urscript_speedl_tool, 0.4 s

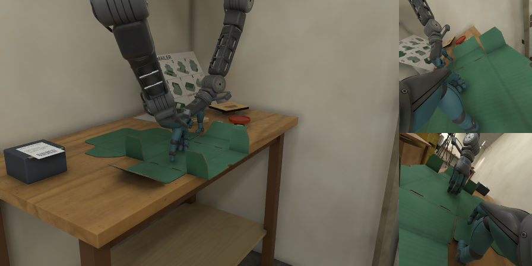R -28 411 1305, -13 98 -14, -68 -19 -71, 28, tips 19 16 107, 16 75 108, 6 44 74, -10 40 66. L -61 402 1085, -1 100 1, -33 1 -94, 79, tips 15 2 124, 21 -93 125, 4 -91 125, -12 -94 122. Base. Camera 419, 0 30 96, 100 -1 0

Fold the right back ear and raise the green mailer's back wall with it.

speedl(in_tool([0.006, 0.053, -0.074, -0.46, -0.01, 0.04]), a=5) # right
rq_move(197) # right
set_thumb([0.002, 0.005, -0.003]) # right
set_index([0.000, 0.000, 0.000]) # right
set_middle([0.000, 0.000, 0.000]) # right
set_ring([0.000, 0.000, 0.000]) # right
speedl(in_tool([0.000, 0.000, 0.000, 0.00, 0.00, 0.00]), a=5) # left
rq_move(52) # left
set_thumb([0.003, -0.006, -0.002]) # left
set_index([0.000, 0.000, 0.000]) # left
set_middle([0.000, -0.003, -0.001]) # left
set_ring([0.000, 0.000, 0.000]) # left
set_base([0.000, 0.000, 0.000])
